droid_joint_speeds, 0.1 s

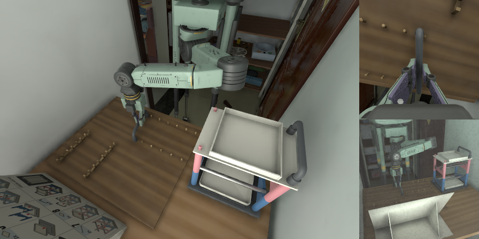R joints -43 102 89 125 -101 -84 -89, 595 -137 65, 0 0 -100, 12 -99 0, 13. Torso joints 607. Base. Camera 1006 213 643, -62 -23 -75, -34 94 0

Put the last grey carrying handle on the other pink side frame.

[-0.01, 0.03, -0.07, -0.02, -0.06, -0.04, 0.01, 1.00, 0.001, 0.000, 0.000, 0.00]
